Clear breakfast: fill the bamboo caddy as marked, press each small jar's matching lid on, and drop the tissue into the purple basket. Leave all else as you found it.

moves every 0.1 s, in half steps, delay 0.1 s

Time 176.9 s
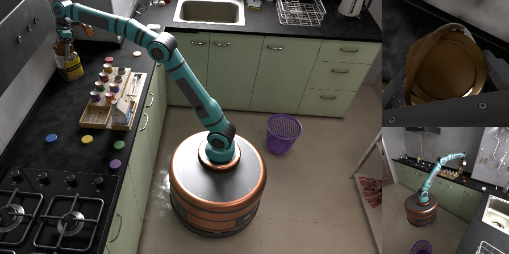C547 R328741616478597486446500584098

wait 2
R502470497
R502438497
R503398492502498501500
R507370483501496503500
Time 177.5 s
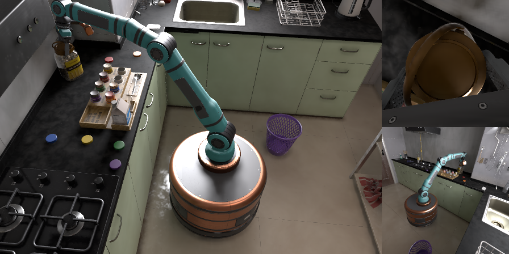C547 R327738616479597486446501584098

R510370459501492503500
R513382432501488503500
R521406402501484503500
R529432383500482500500
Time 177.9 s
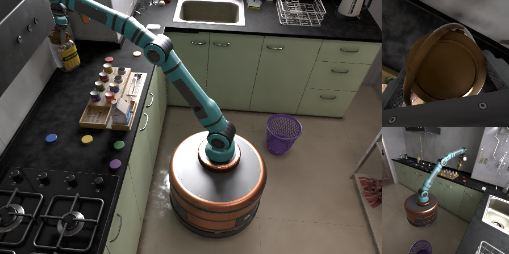C547 R329719611479597485443500582098

R537456371500480500500
R543472368500480500500
R549484367500478500500
R555488369500478500500
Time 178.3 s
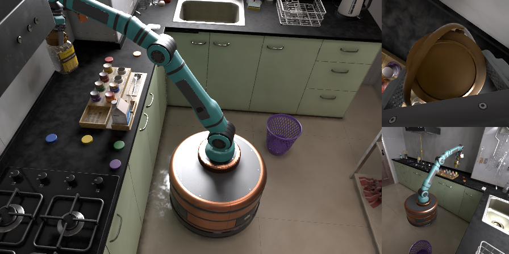C547 R334710591480597483434500575098

R560492372500476500500
R566494374500476500500
R573494378500476500500
R581494381500476500500
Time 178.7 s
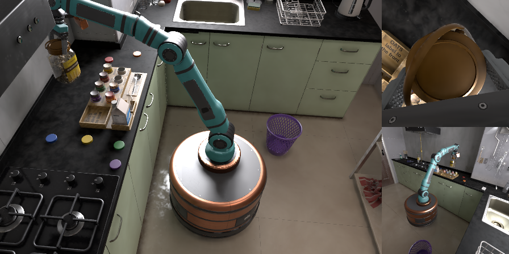C547 R343710569483597481425500566098

R585492386500476500500
R590494389500476500500
R595496395500478500500
R597502399500480500500
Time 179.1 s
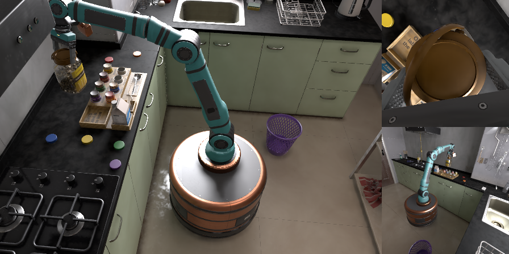C547 R356710550485597478416500555098

R600514405500480500500
R599532414500482500500
R588558428500484500500
R572578445501486498500
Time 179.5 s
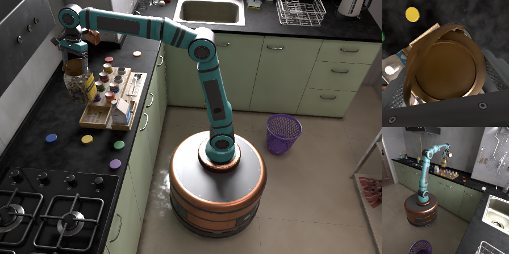C547 R372713534488596477411499545098

R546578466501490498500
R525566483501492498500
R511538495
hold
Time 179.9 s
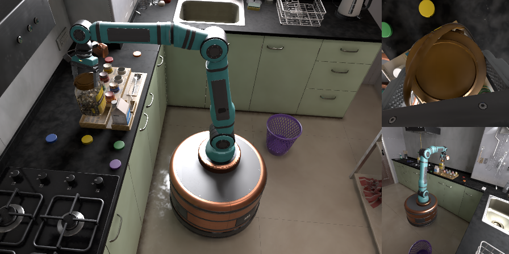C547 R382728526490597476408500538098

hold
R503494499
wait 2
R501502498
R502512497
